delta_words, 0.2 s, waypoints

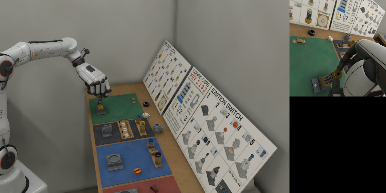R -245 712 1271, 3 100 0, 87 -3 -49, 12, tips 25 42 155, 25 87 157, 9 63 92, -14 60 82, -31 58 74. Base. Camera 800, -1 49 87, 100 1 0

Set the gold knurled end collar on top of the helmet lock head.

R left 2 down 1 away 1 tipnear 1 cw 20 close 12t502504499i501496499m500500501r500499500l501500501 B500500500
